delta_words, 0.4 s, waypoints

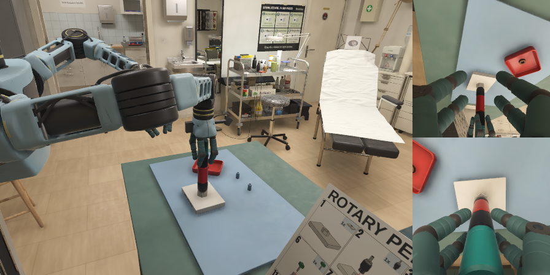R -4 383 694, 0 100 0, 35 0 -94, 23, tips 19 -20 131, 19 20 131, -19 20 131, -19 -20 131. L -161 373 874, 33 87 -37, 75 0 67, 36, tips 19 26 131, 19 -26 131, -19 -26 131, -19 26 131. Base. Camera 1407, 1 41 91, 100 -2 0

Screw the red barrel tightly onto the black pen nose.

R right 0 ccw 58 open 1i500500500m500501500r500500500 L right 0 open 1i500500500m500500500r500500500
